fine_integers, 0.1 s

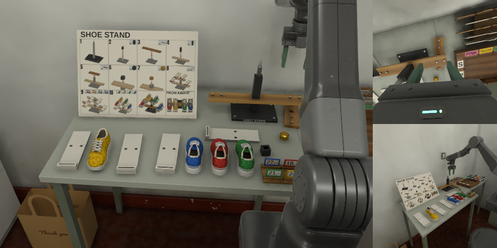R 716 -80 182, 0 1 -100, -14 -99 -1, 61. Base. Camera -324 223 687, 80 5 -60, 6 -100 0
71635,-8012,18211,-31281,2192,-1,6078,0,0,0

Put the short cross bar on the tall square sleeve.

72149,-9745,14617,-31296,2488,-51,6078,-14,4,-1
